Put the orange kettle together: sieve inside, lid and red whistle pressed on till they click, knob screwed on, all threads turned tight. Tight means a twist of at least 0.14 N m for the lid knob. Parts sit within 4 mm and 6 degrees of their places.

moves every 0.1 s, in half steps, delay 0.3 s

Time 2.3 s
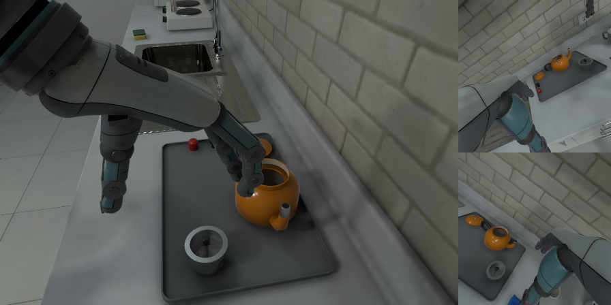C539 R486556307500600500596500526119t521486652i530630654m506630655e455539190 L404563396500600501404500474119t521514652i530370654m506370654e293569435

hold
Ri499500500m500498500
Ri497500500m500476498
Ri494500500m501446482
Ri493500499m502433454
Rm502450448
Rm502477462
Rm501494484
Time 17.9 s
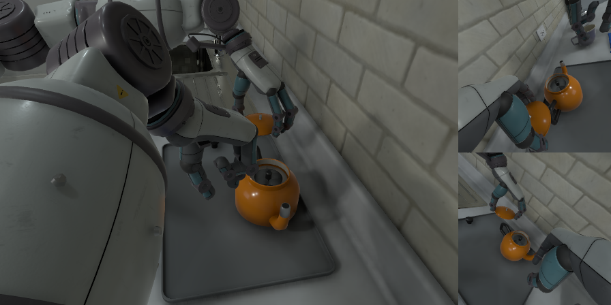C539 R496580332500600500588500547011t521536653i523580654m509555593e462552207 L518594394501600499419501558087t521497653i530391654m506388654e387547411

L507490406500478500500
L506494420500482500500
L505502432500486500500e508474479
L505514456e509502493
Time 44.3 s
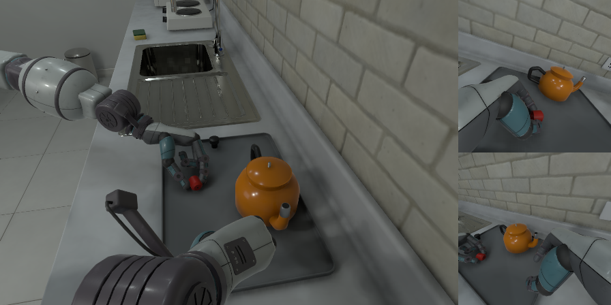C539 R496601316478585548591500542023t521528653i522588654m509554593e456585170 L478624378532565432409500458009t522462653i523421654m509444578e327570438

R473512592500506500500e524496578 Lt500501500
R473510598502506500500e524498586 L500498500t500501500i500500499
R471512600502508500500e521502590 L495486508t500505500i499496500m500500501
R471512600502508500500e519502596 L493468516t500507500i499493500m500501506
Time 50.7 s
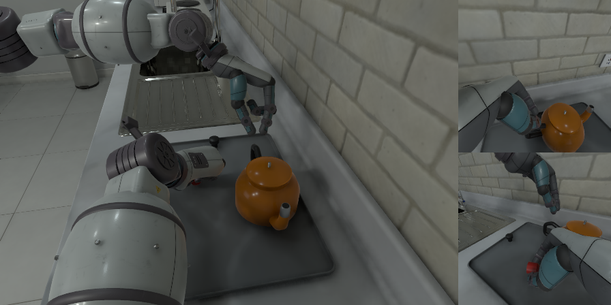C539 R479618377480588543590499543010t521537653i523580655m509556578e465589226 L515591386509587451402500482000t522455653i525429655m509445593e370553423

R503484482469498482500t502508498i501492498e494440530
R502486478467496482500t502510497i501489497e492444527
R502492474467496482500t501513496i501487496e490442525
R504494474467498482500t501515496i502485496
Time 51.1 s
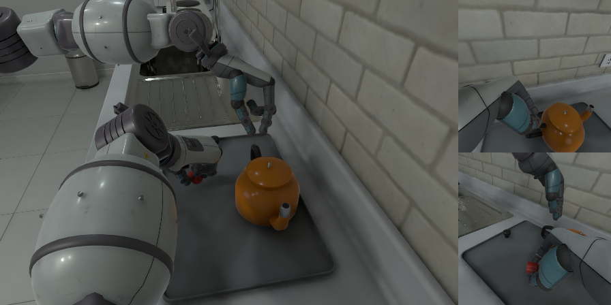C539 R480614375489596526589498545010t522538653i524581655m509556578e465577232 L515591386509587451402500482000t522455653i525429655m509445593e370553423

R504498472465498481500t502517495i503484495
R504502472463498481500t502519494i503482494
R504502474463498479500t503520494i503481494
R502502476465498479500
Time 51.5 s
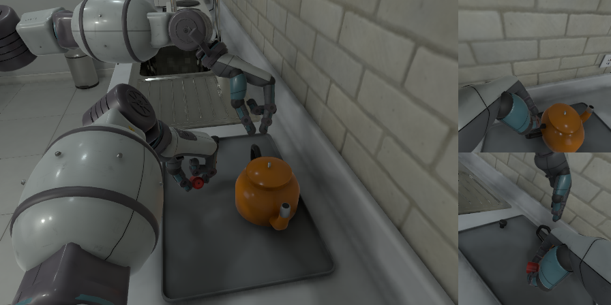C539 R481613368502600504588496547010t522538653i523580654m509556578e463566237 L515591386509587451402500482000t522455653i525429655m509445593e370552423

R500502476465496479500e483458535 Le500502500
R502504476465496479500e481456535
R502506478465498481500
R501506482465498481500
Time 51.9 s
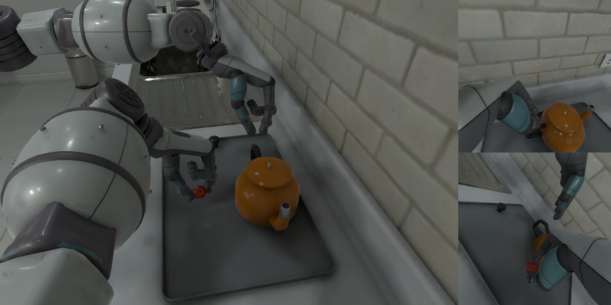C539 R482614362516597480587496550009t522538653i523580654m509556578e460558243 L515591386509587451402500482000t522455653i525429655m509445593e370552423

R501510482465498481500
R501512484467498482500
R501512486469498482500t502514496i502487497
R501512486471498484500t502512497i502489497e488500533
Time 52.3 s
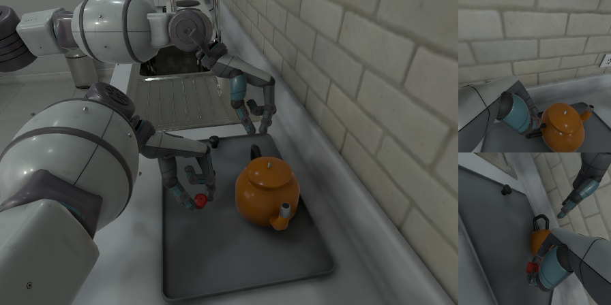C539 R483614357530586458585496552009t522538653i523580654m509556578e457551250 L515591386509587451402500482000t522455653i525429655m509445593e370552423

R501514488473498484500t501508498i501493498e494520532
R501518492475498486500i501492498e500540528
R498520496475498486500t501509498i501491498e500544528
R498518498479498488500t501511497i501488497e502542524
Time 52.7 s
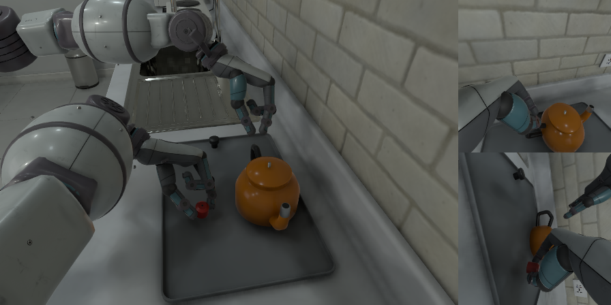C539 R484616353540571442584497554010t522538653i523580654m509556578e454549258 L515591386509587451402500482000t522455653i525429655m509445593e370552423

R498516500484498493500t501509498i501490498e501536516
R498512500t501508498i501492498e503532508
R500508500498500498500e506530498
R500508498e506528496
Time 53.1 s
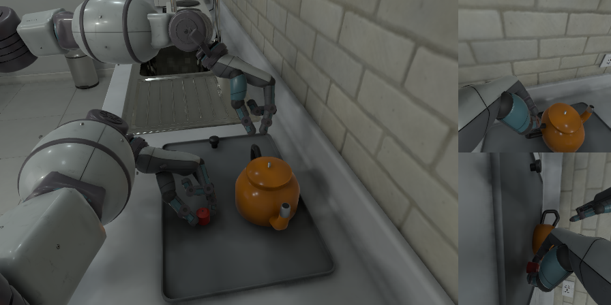C539 R484619351546558433583498556010t522537653i523580654m509556578e454557263 L515592386509587451402500482000t522455653i525429655m509445593e370552423

R500510498e506528496
R502504500e504522498
Re504520496
hold
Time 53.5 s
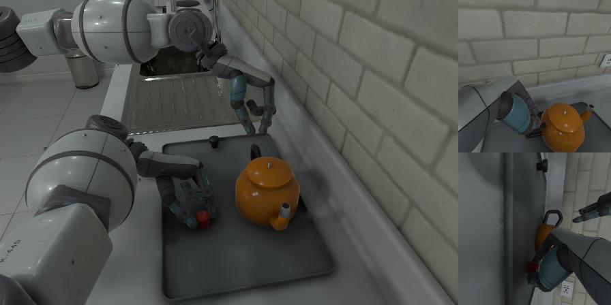C539 R484621351547556432583498556010t522537653i523580654m509556578e455564263 L515591386509587451402500482000t522455653i525429655m509445593e370552423

hold
hold
hold
hold
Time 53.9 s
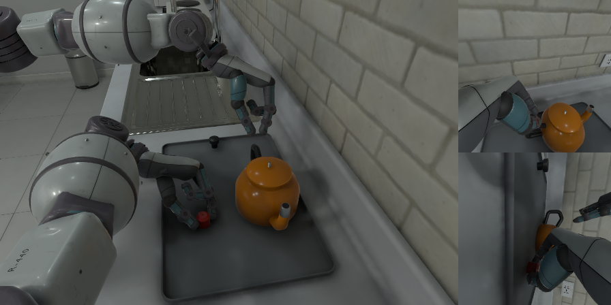C539 R484622351547556432583498556010t522537653i523580654m509556578e455567263 L515591386509587451402500482000t522455653i525429655m509445593e370552423

R500504502
R500506500e502516500
R500506500e502518500
Re502512498
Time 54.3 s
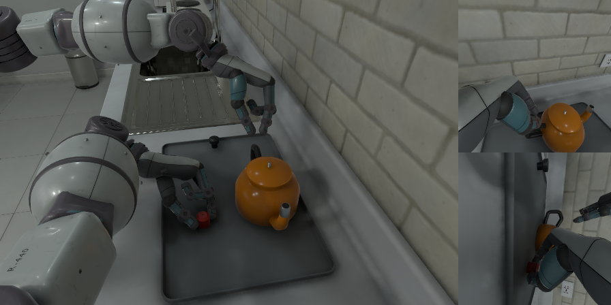C539 R484622351547556432583498556010t522537653i523580654m509556578e455567263 L515591386509587451402500482000t522455653i525429655m509445593e370552423

hold
hold
Rt501510498i501491498
Rt501505499i501495499
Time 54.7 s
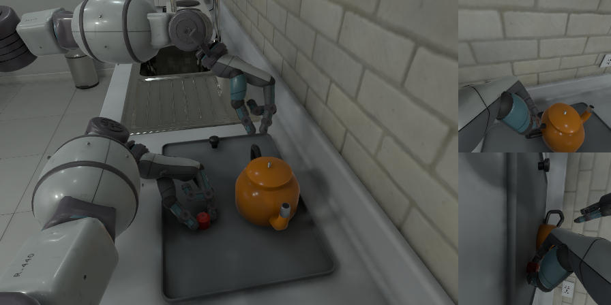C539 R484622351547556432583498556010t522537653i523580654m509556578e456569263 L515591386509587451402500482000t522455653i525429655m509445593e370552423

Rt500500499i500501500e502514498
Rt500499500
hold
R500498498504500502500t500499500i500501500
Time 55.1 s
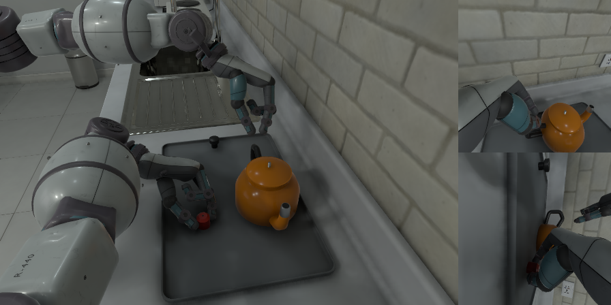C539 R484622351547556432583498556011t522537653i523580655m509556578e456570263 L515591386509587451402500482000t522455653i525429655m509445593e370552423

R500496498511500509500t500499500
R502494496519498513500t500495500i499505500m500500501
R504494494525498516500t500493500i499506500m500499507
R502494494529498518500m500498509
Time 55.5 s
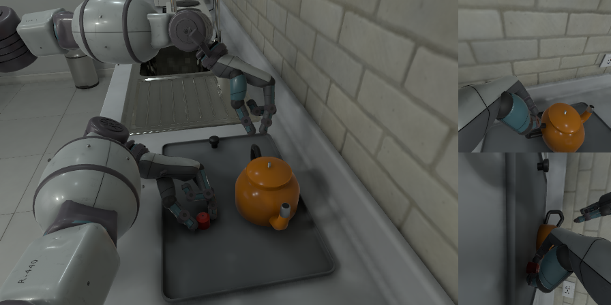C539 R484622351547558433583498556013t522535653i523582655m509556578e456571262 L515591386509587451402500482000t522455653i525429655m509445593e370552423

R504494494531500520500i500502500m500498509
R502494494532500522500m500500507
R505492492534500523500m500500503
R505494492534498523500m500500503
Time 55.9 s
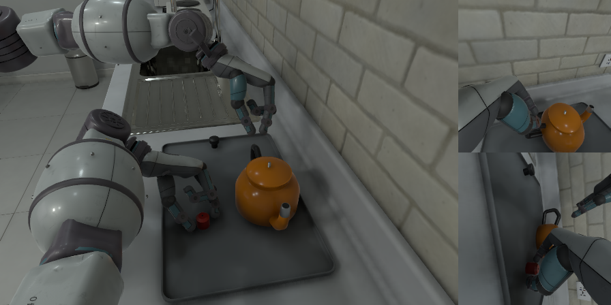C539 R484622351540574445582498557022t521529653i522588655m509554586e460575254 L515591386509587451402500482000t522455653i525429655m509445593e370552423

R507494492534498523500m500501503e513532439
R505496492534498523500
R505496492534498523500
R503498492532498522500
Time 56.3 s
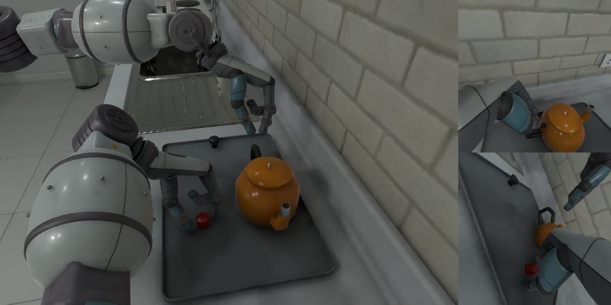C539 R485621351527590465582498557022t521528653i522588655m509553591e463582242 L515591386509587451402500482000t522455653i525429655m509445593e370552423

R505498492529500520500
R505500492527500518500e499554458
R505502492525500516500e497554462
R502504494517498511500
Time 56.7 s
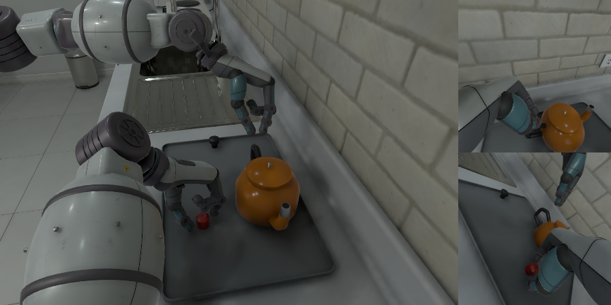C539 R485620350512598487582497557023t521528653i522588655m509555593e465590230 L515591386509587451402500482000t522455653i525429655m509445593e370552423

R502500496
R500500500502500502500
hold
hold
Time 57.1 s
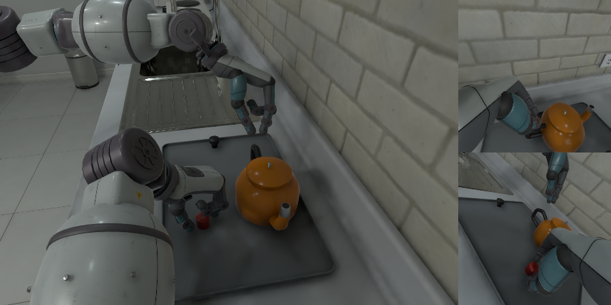C539 R485620349503600501582497558023t521528653i522588655m509555593e464599222 L516591386509587451402500482000t522455653i525429655m509445593e370552423

hold
hold
R498500500t500503500i500497500
R498502502t500506500i501493500
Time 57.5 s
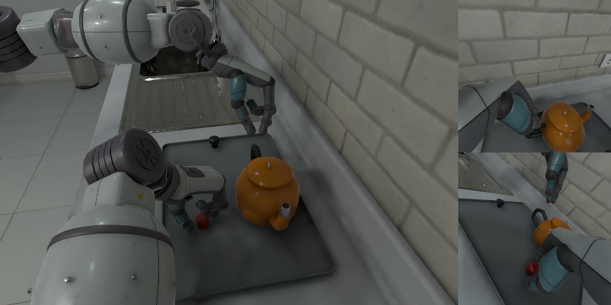C539 R485620350502600501582497557023t521528653i522588655m509555593e464599222 L515591386509587451402500482000t522455653i525429655m509445593e370552423

Rt500510500i501490500
Rt500511500i501489500
Rt500503499i500496499
Rt502516495i503483494m500500497
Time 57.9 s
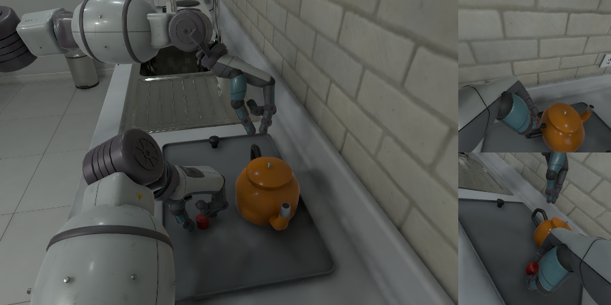C539 R485621350502600501582497557017t522532653i523584655m509555593e464599222 L515591386509587451402500482000t522455653i525429655m509445593e370552423

Rt504530488i506470487m500499496
R500488500t505537485i507465484 L500510500
R502468500m500500496 L502530500
R510442497t506536486i504464484m500500496 L502542502
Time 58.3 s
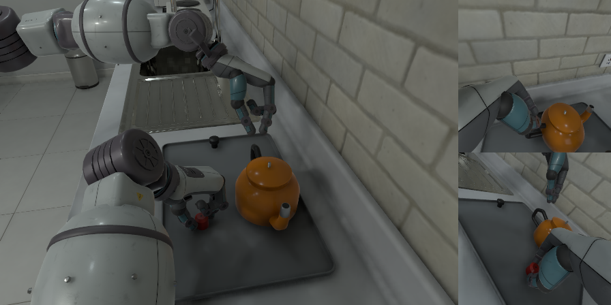C539 R485621350502600501582497557010t521536653i524578654m509555591e464599222 L515591386509587451402500482000t522455653i525429655m509445593e370552423

R525424494m500500496 L500542502
R545412487500498500500t507537485m500500496e506446498 L500528502
R563412483e504446494 L500514498
R582416476m500500496e503452492
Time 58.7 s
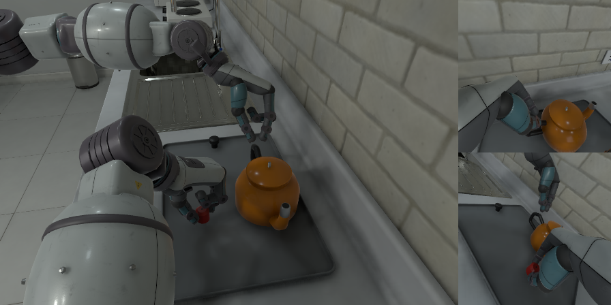C539 R486613349502600501582497557008t520537652i524578654m509554586e465597223 L516597386509587451402500482000t522455653i525429655m509445593e371554423

R590426475502498500500e502458496
R594438473i507465484m500500497e502462498
R594448475500498498500e500466500
R586456476500498498500m500501498e500470504
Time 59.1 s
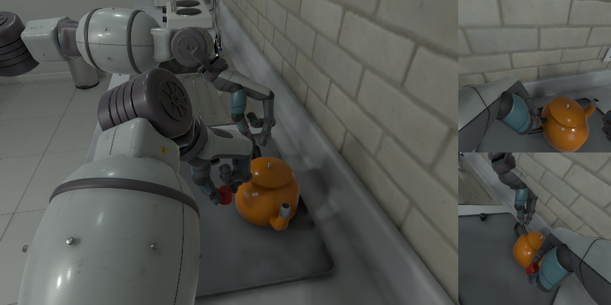C539 R500596346502600501581498558008t520537652i523578654m509554582e465586223 L516600386510586451402500482000t522455653i525429655m509445593e370555423

R574466479e500476506
R557484482500498498500
R539500489
R521512494
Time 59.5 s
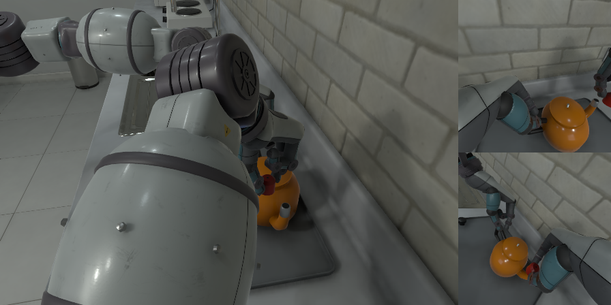C539 R518585341502600502580498560009t520537652i523578654m509555579e466579223 L516600386509587451402500482000t522455653i525429655m509445593e371555423

hold
R502504500
R500500500
R500500500
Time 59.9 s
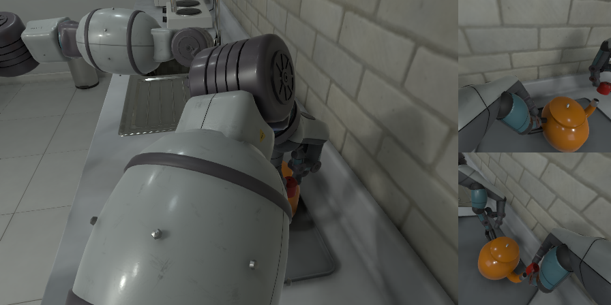C539 R525585339502600502580497560009t520537652i523578654m509555579e465578223 L516600386509587451402500482000t522455653i525429655m509445593e371555423

hold
hold
hold
R498498502
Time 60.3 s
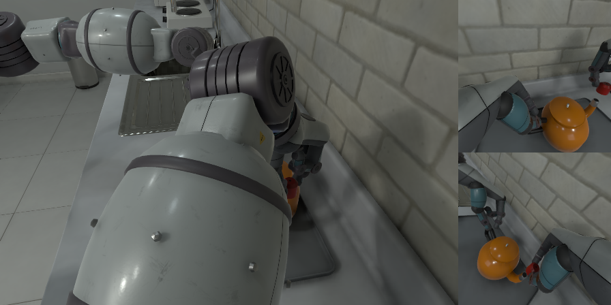C539 R525585339503600502580497560009t520537652i523578654m509555579e465578223 L516600386509587451402500482000t522455653i525429655m509445593e371555423

Rt508537485i507465485m500501500
hold
hold
R502512500
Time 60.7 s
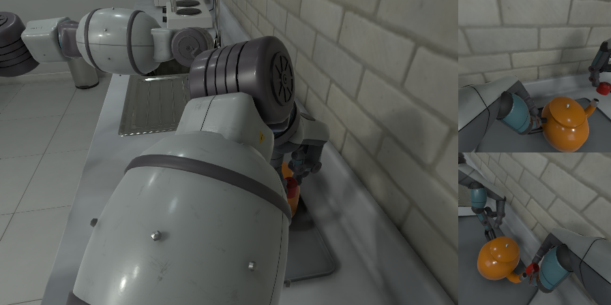C539 R525585339503600502580497560009t520537652i523578654m509555579e465578223 L516600386509587451402500482000t522455653i525429655m509445593e371555423

R502526500
R500536500
R500534500
R500534500 L500504502
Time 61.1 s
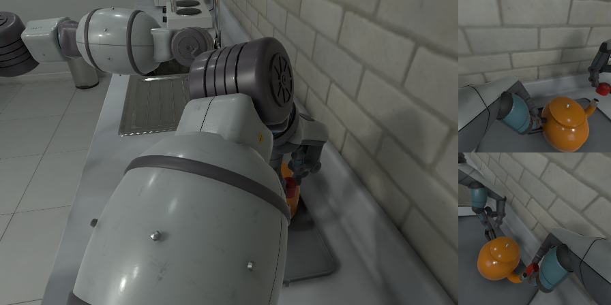C539 R525586339503600502580497560009t521537652i523578654m509556579e466579223 L516600386509587451402500482000t522455653i525429655m509445593e371555423

R500532500 L500510502
R498530500 L500514502
R500528502e500510496 L500516500
R500524500 L500514500
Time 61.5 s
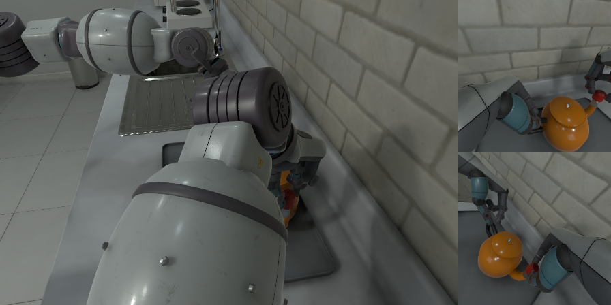C539 R525593339503600502580497560009t521537652i523578654m509556579e466583222 L516600386509587451402500482000t522455653i525429655m509445593e371555423

R500516500 L500512500
R500518500500500502500 L500508500
hold
Li499501500
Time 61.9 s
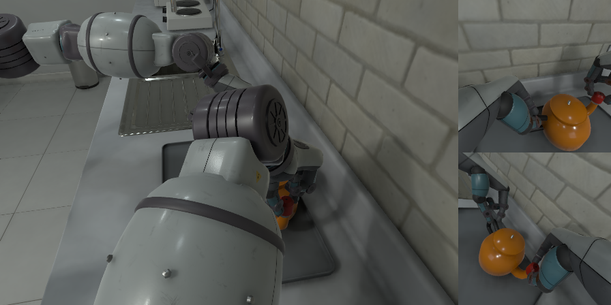C539 R525597339503600502580496560009t521538652i523578654m509556579e466585221 L516603387510586451402500482000t522455653i525429655m509445593e371556424

hold
Lt499499500
R504518500 L502506502
R504522500 L502508502
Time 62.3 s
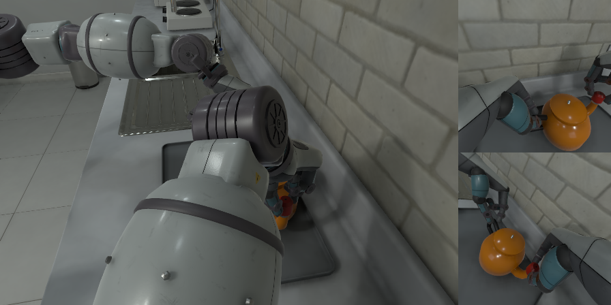C539 R524597339503600502580497560009t521538652i523578654m509556579e466586221 L515603386510586451402501482000t522455653i524428655m509445593e370557424

R504526500 Li500502500
R504528500 L502510500i500502499
R502528500t505536485i507464484
hold
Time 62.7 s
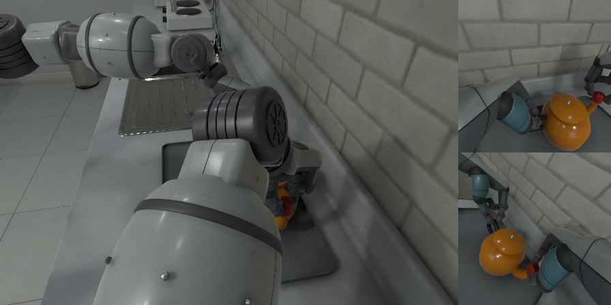C539 R524598339503600502580497560009t521538652i523578654m509556579e466586221 L515603386510586451402501482000t521455653i524428655m509445593e370557424

L504510502i500503499
hold
hold
R504520500 L502506502t500501499i500501499
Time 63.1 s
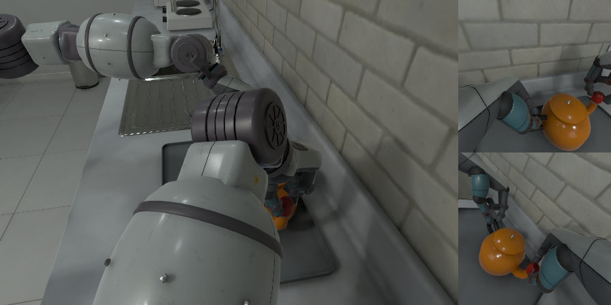C539 R524598339503600502580496560009t521538652i523579654m509556579e466586221 L515603386510586451402501482000t521455653i524428655m509445593e370557424

R504512500 L502504502t500506499i499497499
R504504500 L502500502t500510499i499493499
R504498498 L502498502t500509500i498492500
R502498498 L502496500t500504500i499494500
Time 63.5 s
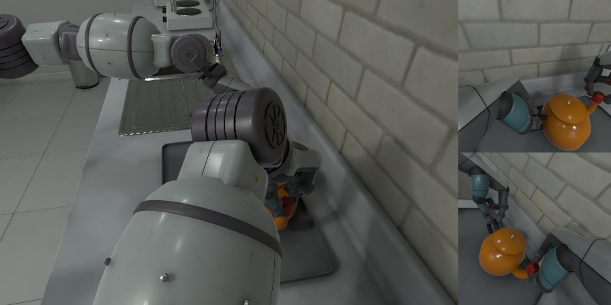C539 R524598339503600502580497560009t520538652i523579654m509556579e466586221 L515603386510586451402501482000t521455653i524428655m509445593e370557424

Lt500500501i499498501
Li500500501
hold
Li500501500
